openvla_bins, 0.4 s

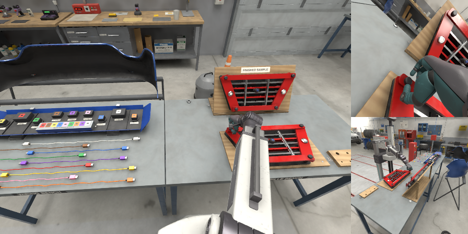R 343 73 956, 1 68 73, -6 -73 68, 11, tips 17 26 104, 18 68 106, 7 35 82, -8 30 73, -18 31 66. Base. Head -3 47. Camera 803, 0 -68 -73

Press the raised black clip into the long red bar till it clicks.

129 124 124 128 128 128 10 128 133 128 129 124 128 128 129 130 128 129 131 128 128 129 128 128 128 128 128
